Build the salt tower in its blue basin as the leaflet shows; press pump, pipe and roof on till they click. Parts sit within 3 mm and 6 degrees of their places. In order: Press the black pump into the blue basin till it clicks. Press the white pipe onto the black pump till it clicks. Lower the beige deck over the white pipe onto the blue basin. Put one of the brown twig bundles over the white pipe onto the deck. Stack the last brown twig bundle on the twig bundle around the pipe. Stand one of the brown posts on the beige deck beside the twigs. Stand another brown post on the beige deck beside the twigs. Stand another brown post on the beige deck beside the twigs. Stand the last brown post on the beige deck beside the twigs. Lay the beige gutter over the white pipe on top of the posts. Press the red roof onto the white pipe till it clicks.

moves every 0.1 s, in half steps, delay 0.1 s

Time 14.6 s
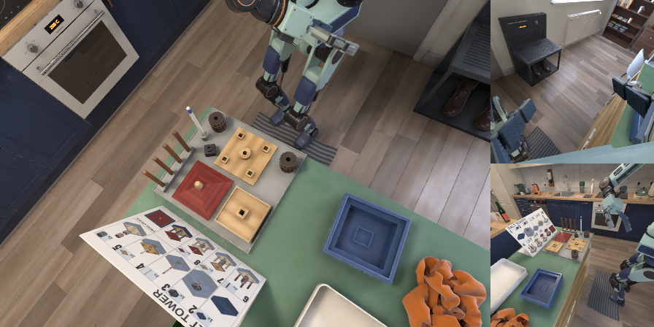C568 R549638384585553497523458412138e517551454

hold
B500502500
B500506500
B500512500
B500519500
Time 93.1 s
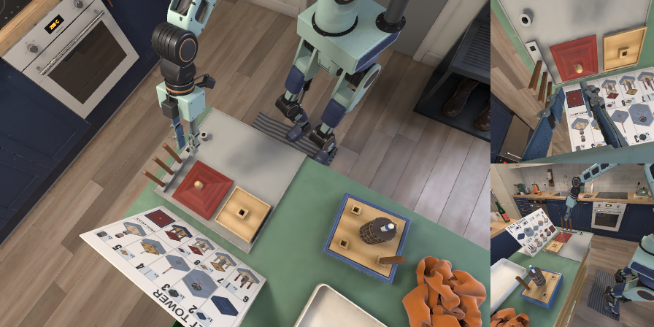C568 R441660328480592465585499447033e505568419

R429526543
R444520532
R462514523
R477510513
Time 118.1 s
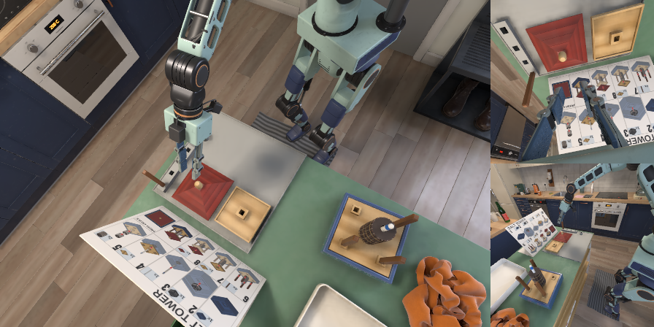C568 R442663312475587458585499448033e502573412

R398512520
R402512518499502503500
R418510516
R436506512497502503500
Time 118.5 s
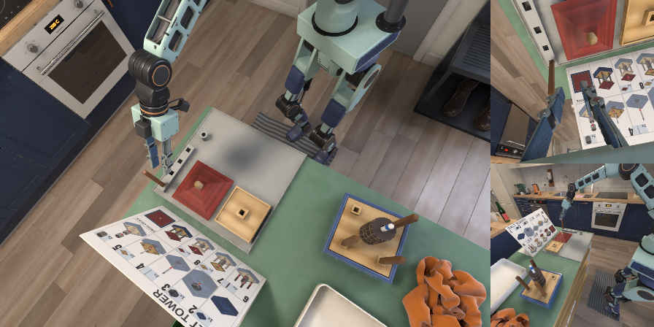C568 R420666316474586457585499447033e491584413

R454504509
R471504507
R484502504
hold
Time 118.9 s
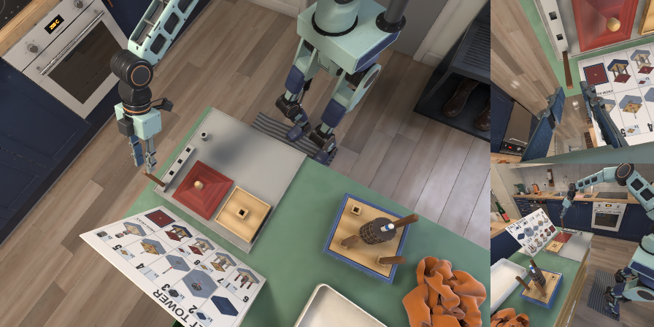C568 R409667318473586456585499447033e486590413

hold
hold
R497514493
R493528488
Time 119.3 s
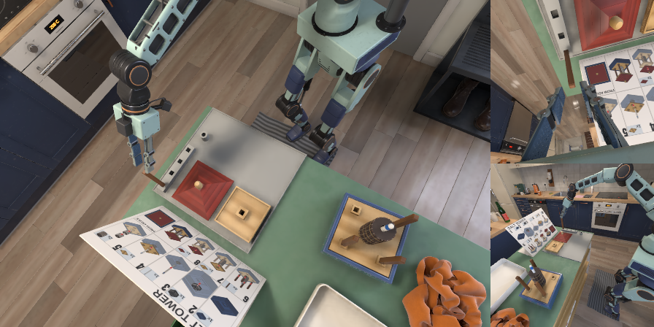C568 R408667319473585456584499446033e486591413

R492536484
R492536484
R493528488
R495520491
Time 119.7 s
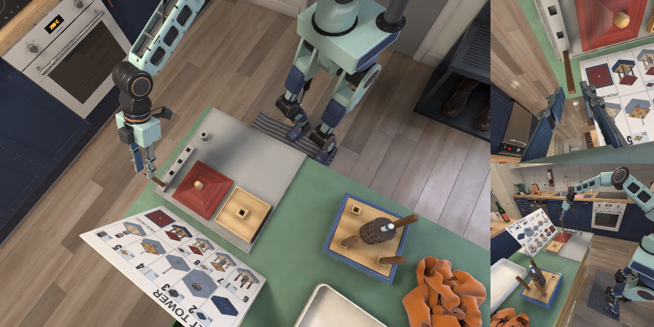C568 R407674316473586456584499446033e484596410

R498512494
R499508496
hold
hold
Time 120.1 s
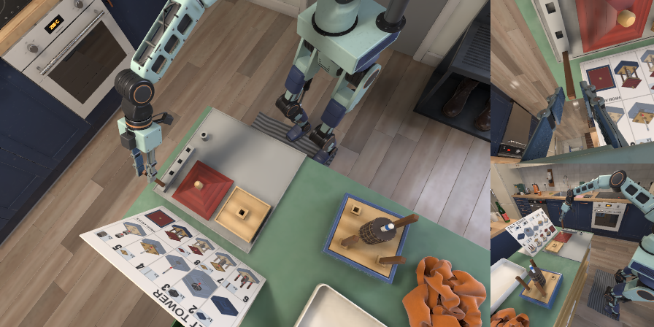C568 R406677314473585456584499446033e483599408

R500500500500502500467
hold
R500500500500500500500
hold
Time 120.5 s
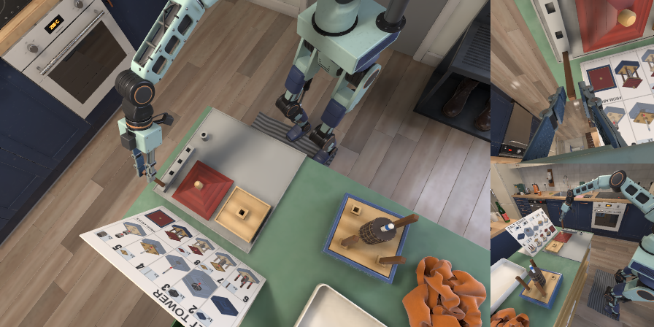C568 R406678314472585456584499446022e484599408

hold
hold
hold
hold
R500478500
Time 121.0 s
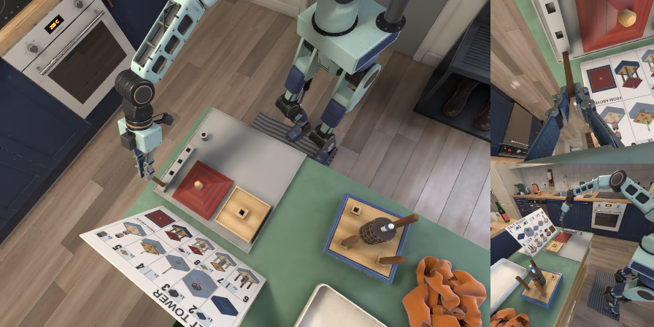C568 R406678314472585456584499446012e483599408

R502454499
R506422498
R516406496
R538406494
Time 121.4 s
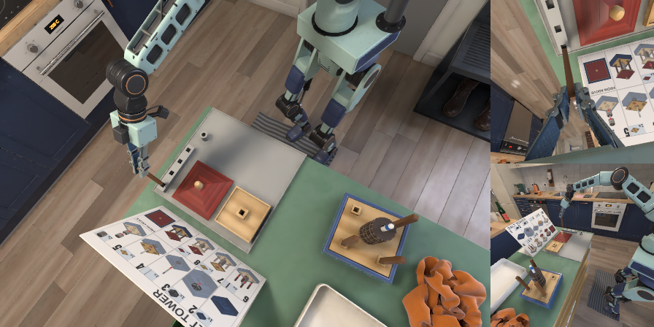C568 R407666314472585456584500446012e485595408

R565424490500498500500e535440514
R588454483e541438518
R602478482502498499500
R608494480
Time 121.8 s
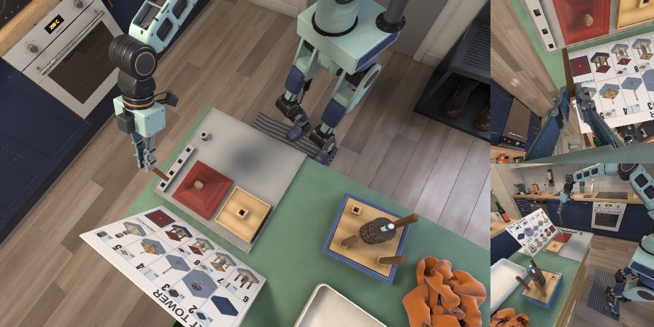C568 R422652311472585456585500447012e493583411

R608500480501498497500
R608504480499496498500
R607502482
R607502482
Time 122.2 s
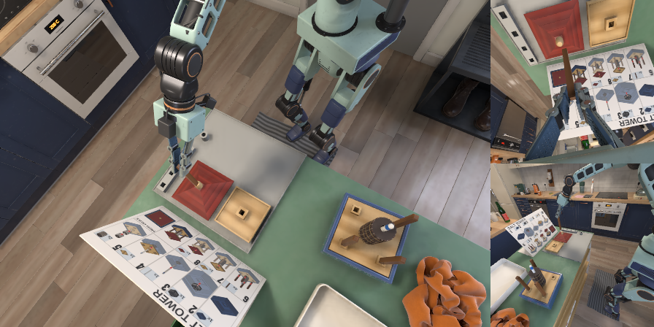C568 R446652307473585455586500448012e505571413

R606502481502498499500
R608502480
R609500482502498499500
R608500480
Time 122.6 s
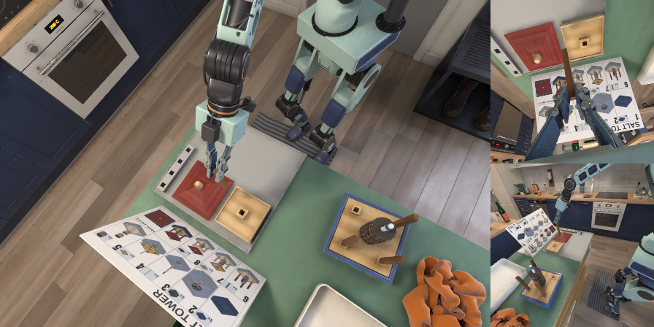C568 R470652303474585455586500449012e517563412

R606502481501496497500
R606504481
R609502482
R611500481500498500500
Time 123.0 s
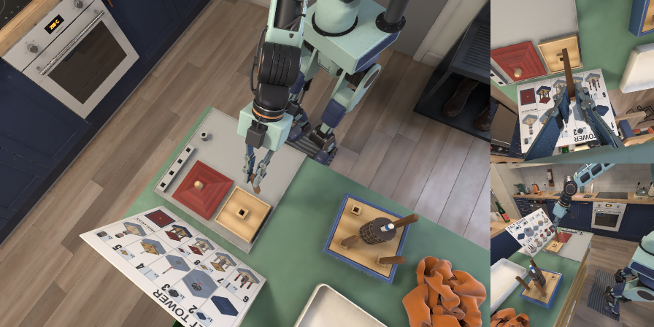C568 R493653299476586455587499451012e528559410

R609502482
R606502481500498500500
R606502481500496500500
R610502479e528500483
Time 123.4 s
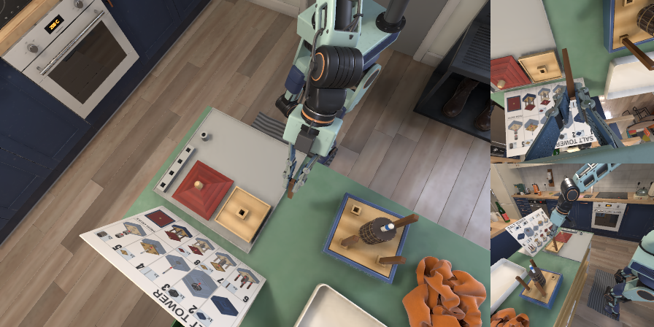C568 R517653295476586454588499452012e538557407

R606502481
R606502481501498497500
R609502482
R602504482500498500500
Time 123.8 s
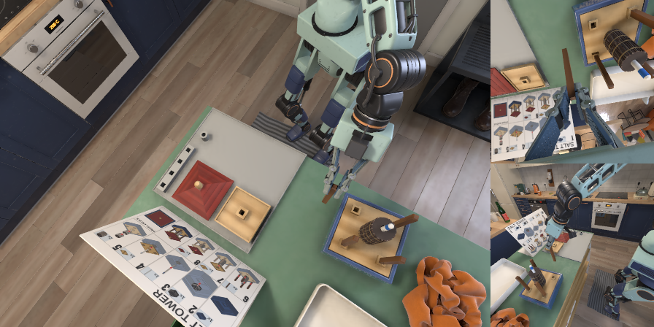C568 R541653291478586455589499453012e544558403

R590508484
R562518489500498500500
R532528494499498498500
R512528498
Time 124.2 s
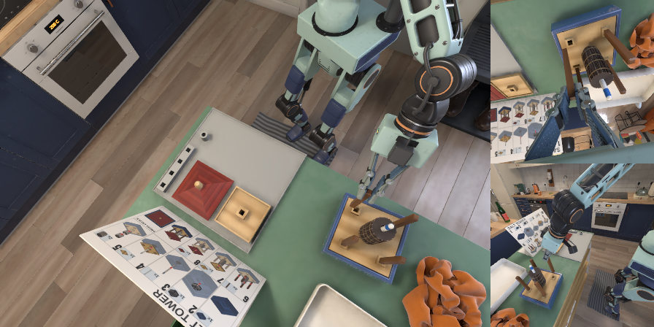C568 R558656288477586455589499454012e550560398

R504520500
R500510500
hold
hold
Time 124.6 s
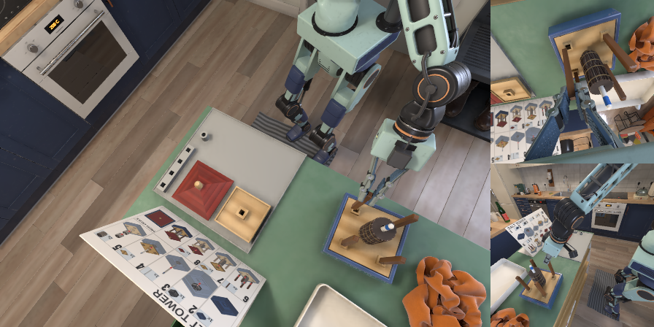C568 R558660288478586454589498455012e551561396

hold
hold
R504502499
R507504497
R509506496
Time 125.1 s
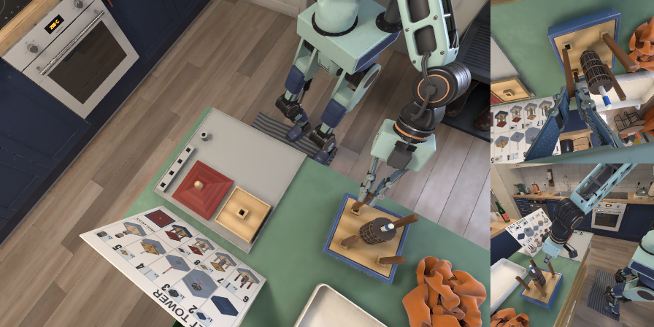C568 R559660288478586454589498455012e551561396

R509504495501498502500
R507504495
R506506498
R503510501
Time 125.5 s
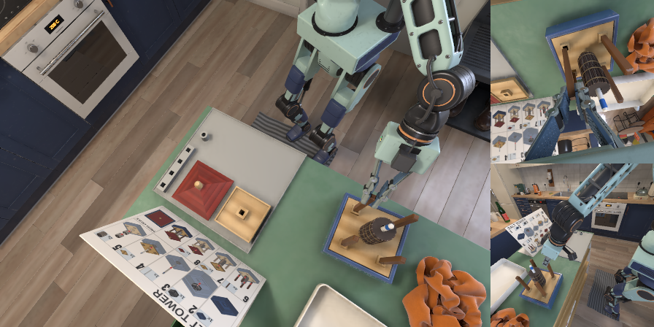C568 R560661287478586454589499455012e552562394

R503512501
R500512500
R500510500
R498510501
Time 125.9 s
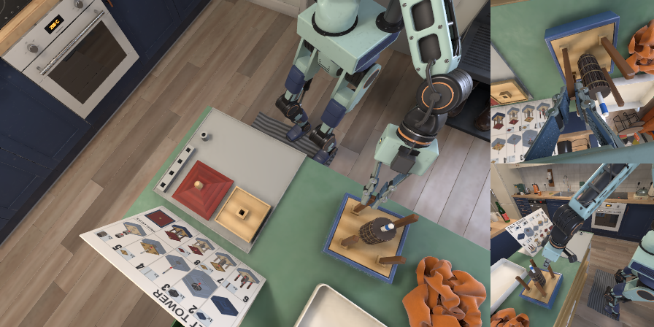C568 R561664287478586454589499455012e552563393

R498510501
R500512500
R500512500
R500510500
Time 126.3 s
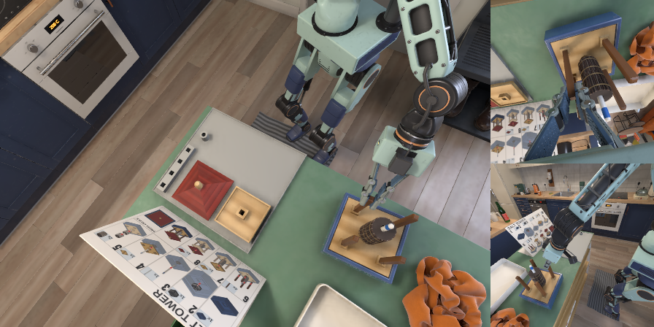C568 R561666287478586454589499455012e552563393

R500508500
R500504500
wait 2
R500504500500500500519
hold
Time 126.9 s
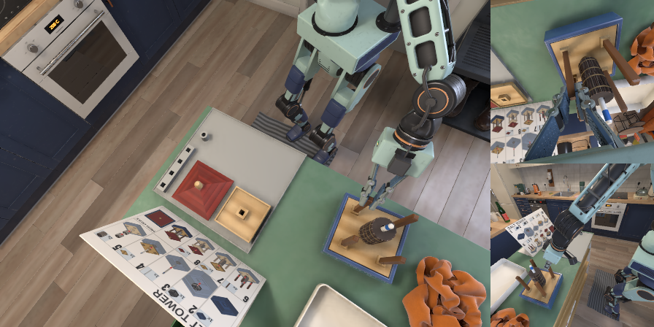C568 R561667287478586454589499455012e552564392

hold
hold
hold
hold
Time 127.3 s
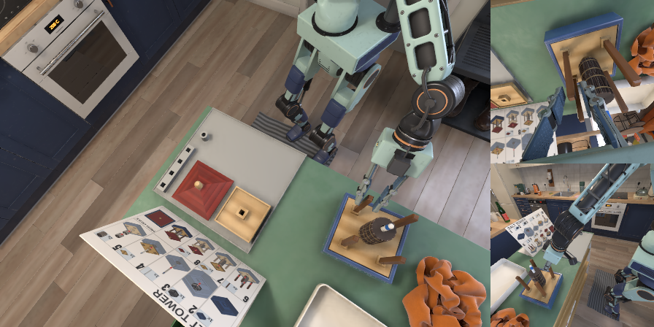C568 R561668287478586454589499455031e553564392

hold
hold
hold
hold
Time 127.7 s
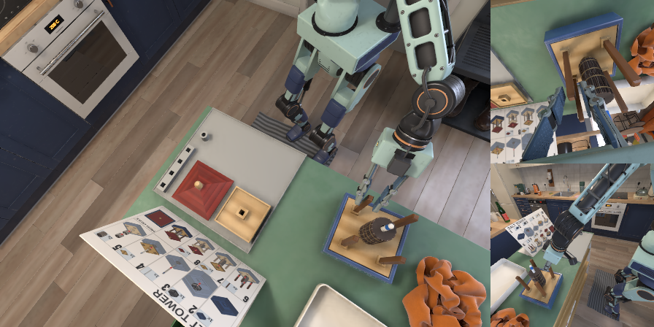C568 R561668287478586454589499455031e553564392

hold
R500480500
R496460500500500500525
R477442500
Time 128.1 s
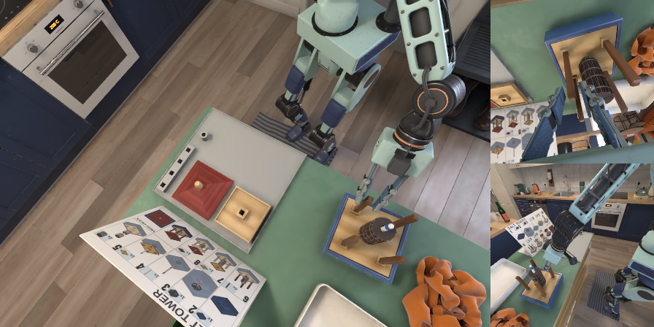C568 R561666287478586454589499455031e552563392

R453440501504502499500
R429466504505502496500
R412502504505504496500
R403524505506504498500
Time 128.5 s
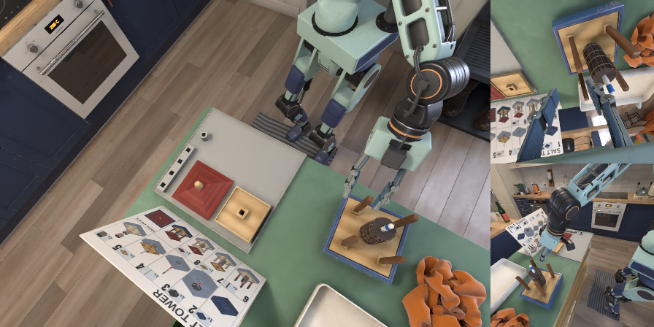C568 R551655287479587456589499455056e548561397

R405528502506504498500
R405528504505504496500e450514493
R403532505505504496500e448518492
R405536504504504499500e453520490
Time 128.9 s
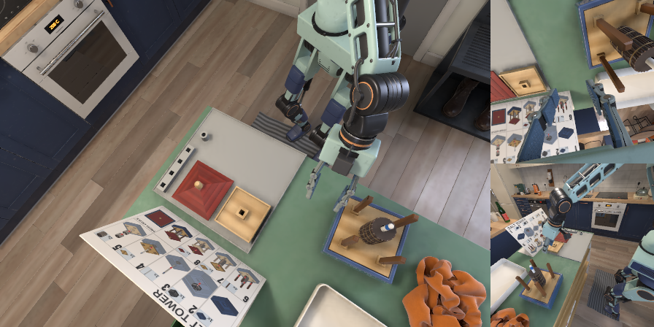C568 R530661288480589460588498452056e538563396

R412540504504504499500
R412542504506502498500
R412544506506502498500
R414550505504504499500
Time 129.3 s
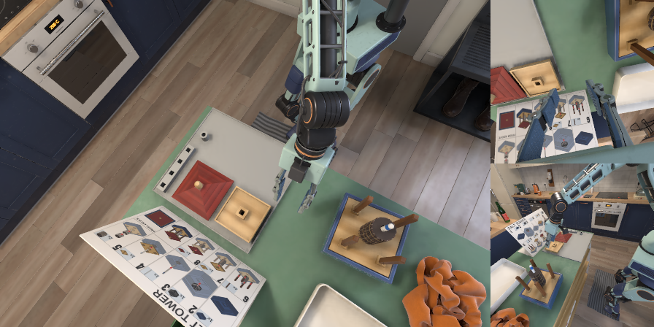C568 R510669289480591464586499450056e528568394

R416554504504504499500
R418556504503504497500
R422556504503504497500
R438550505502502499500
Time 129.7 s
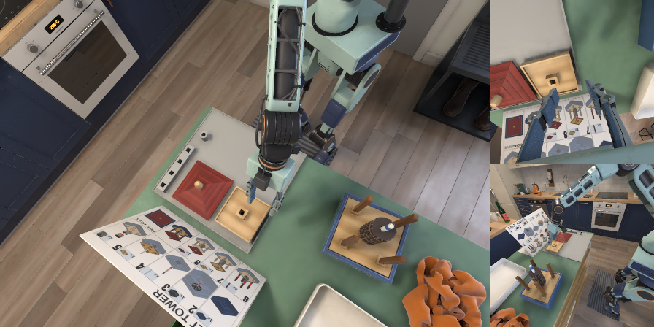C568 R491681290481593468585499447056e517577390

R452542503
R468528501500502500500
R479520502
R491510499
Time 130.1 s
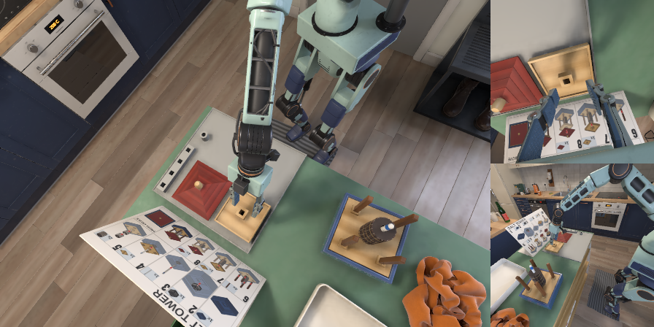C568 R480690290482593469584499446056e511584387

R497502499
hold
hold
R497514497
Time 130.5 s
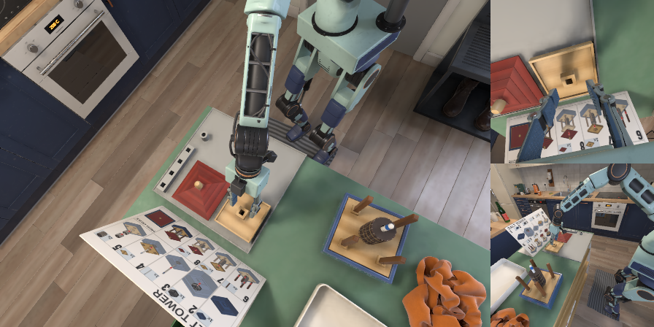C568 R479691290482593469584499446056e510585387

R493530494502500499500
R491542493
R489540494
R490532497
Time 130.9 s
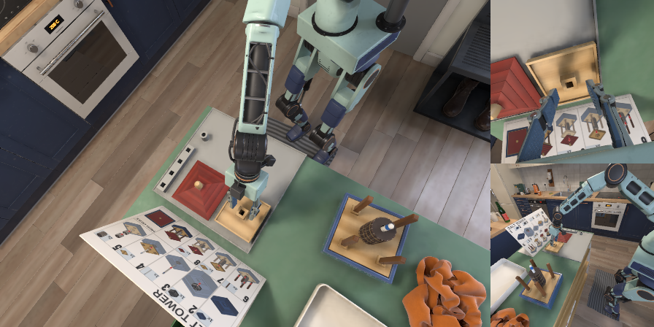C568 R478697289482594470584499446056e509588385

R495522498
R497514497
R497508497
hold
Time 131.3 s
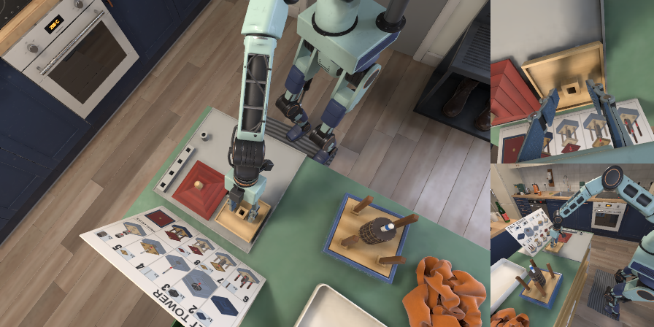C568 R476702288482594470584499446056e508592383

R500502500
R501500502500498500460
R500500500500498500460
R500500500500500500460
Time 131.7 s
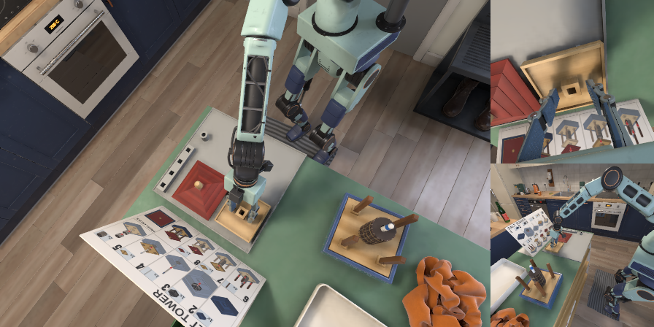C568 R476703288482594470584499446056e508592383

R502500499500500500460
R500500500500500500465
hold
hold
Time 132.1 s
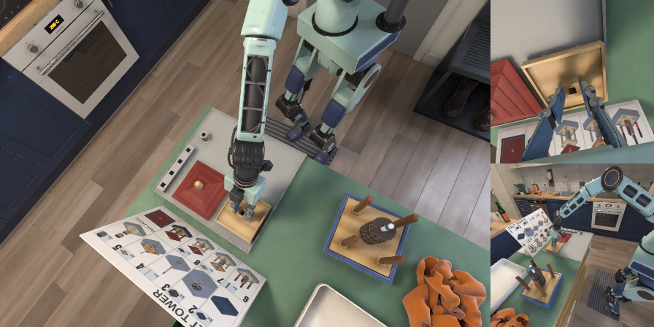C568 R476703288482594470584499446032e508592383

hold
R502480499
R506456500
R528430494
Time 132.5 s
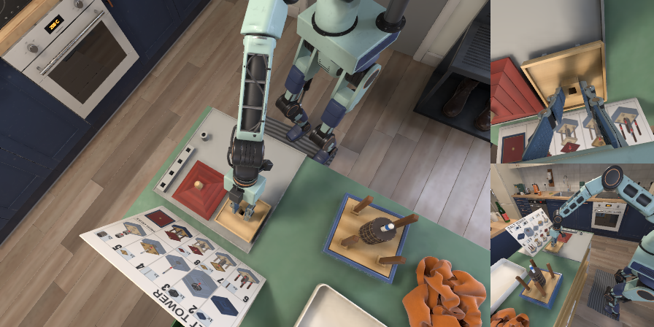C568 R476700288482594470584499446031e508592383

R551420489e527458515
R571418483501498502500
R577426483
R581426482502496499500
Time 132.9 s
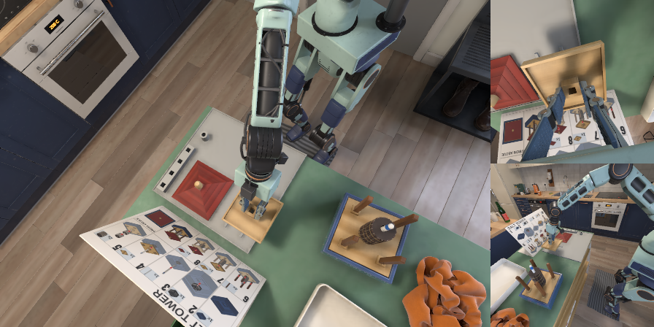C568 R488684286482593469585499447031e514583386

R582426484
R579428482499498498500
R579428482500498500500
R581428482500496500500
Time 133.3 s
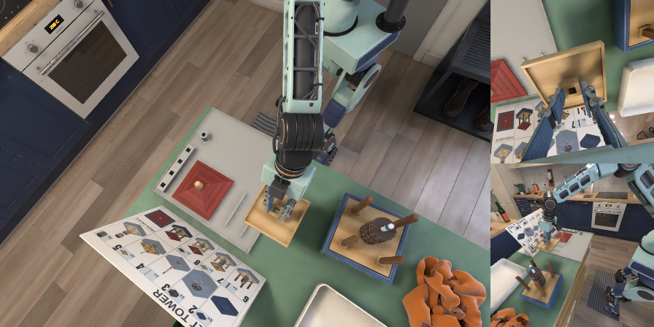C568 R506668282483594469586499449031e523576387

R583428481
R583430481500498500500
R585434482500498500500
R589436481500496500500
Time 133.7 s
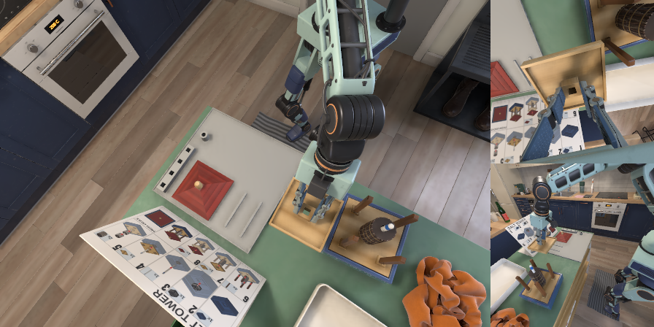C568 R524652279484594469587499451031e532572387

R587440481500496500500
R591444480
R595450479500498500500
R598456477500496500500
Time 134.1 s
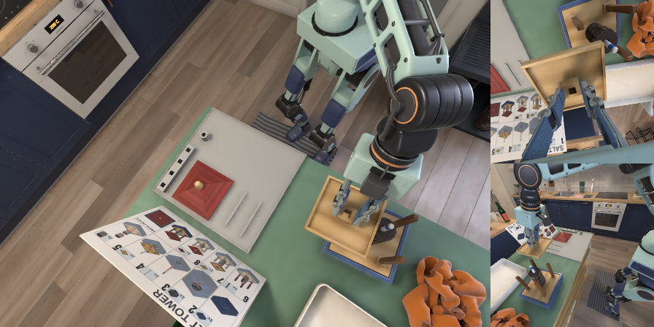C568 R544640275485594469588499453031e541571384

R595466479500496500500
R585494482
R572524485499498498500e524520478
R541540491
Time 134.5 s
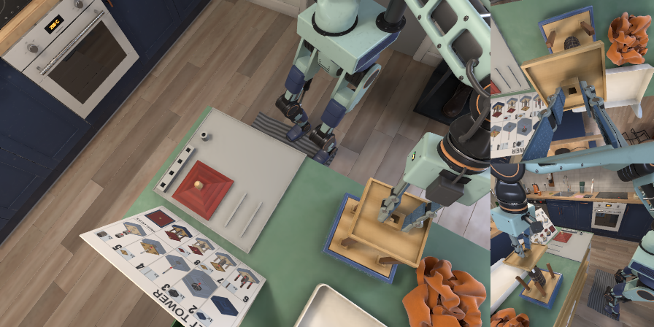C568 R563636271485594469589499454031e551575378

R513540495
R500530500
R498520501
hold
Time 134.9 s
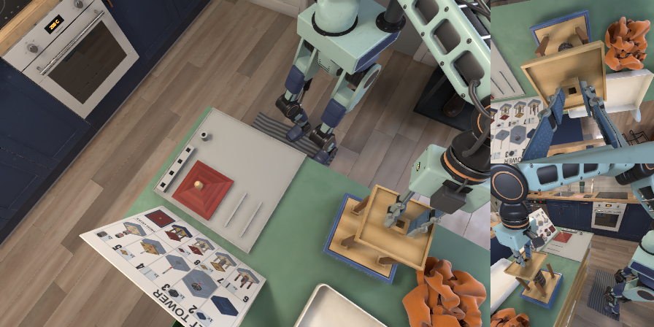C568 R567643270486594469589498455031e552577376

R501502502
R501500502
hold
hold
R498504501
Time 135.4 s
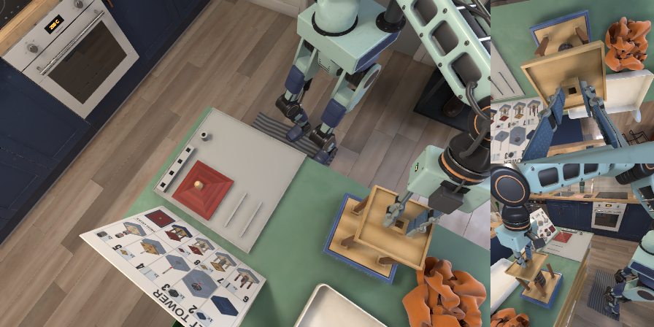C568 R567644270486594469589498455031e552577376

R498508501500498500500
R498510501
R500508500
R500508500
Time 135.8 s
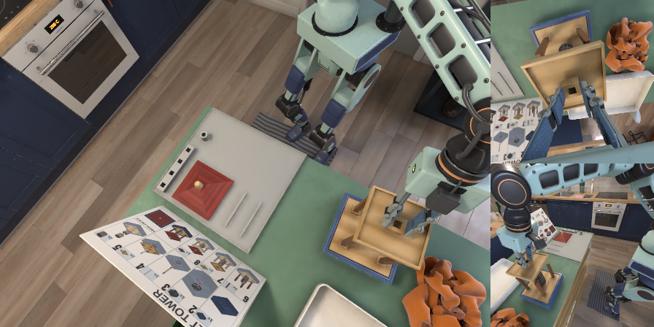C568 R566646270486594469590498456031e551577376

R500510500
R499512503
R501510502
R500508500
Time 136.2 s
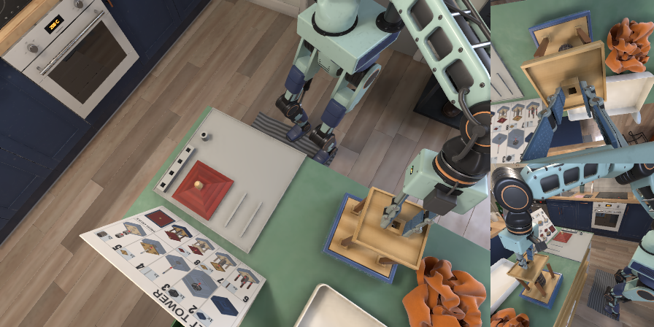C568 R566648270486594469590498456031e551577376

R500510500
R500512500
R500510500
R500510500
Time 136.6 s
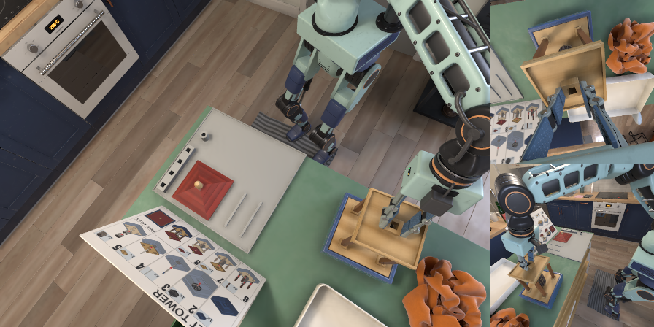C568 R566650270486594469590498456031e551578376

R500510500
R500510500
R500510500
R498512501
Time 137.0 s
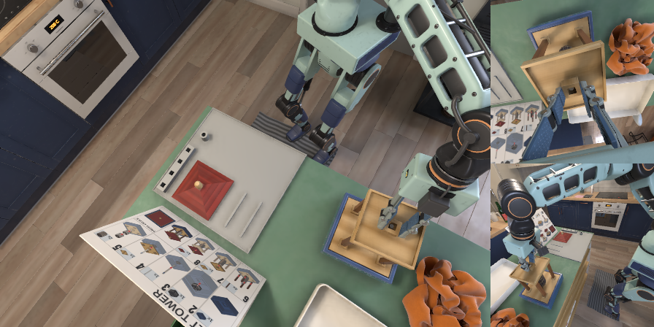C568 R566652270486594469590498456031e551578376

R498512501
R500510500
R500510500
R501510502
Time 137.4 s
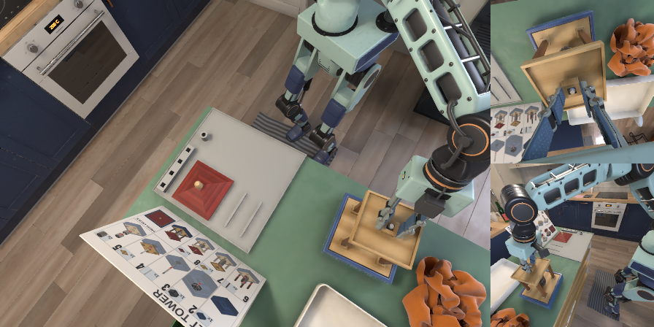C568 R566655270486594469590498456031e551578376

R500510500
hold
hold
R501502502
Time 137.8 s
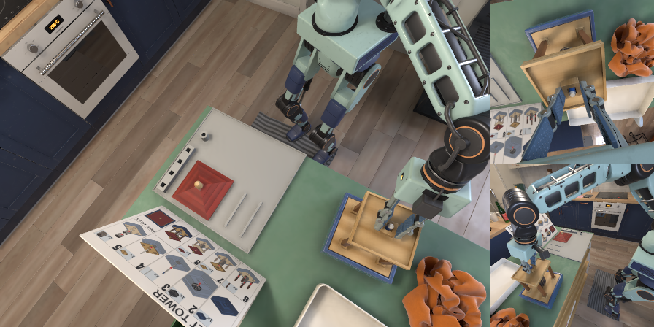C568 R566657270486594468590498456031e551578375

R501502502500500500523
R500502500
hold
hold
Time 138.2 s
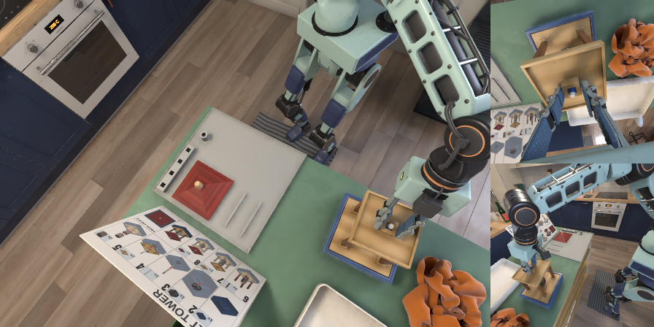C568 R566657270486594468590498455041e551578376

hold
hold
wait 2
R503482507
R501464515500500500496
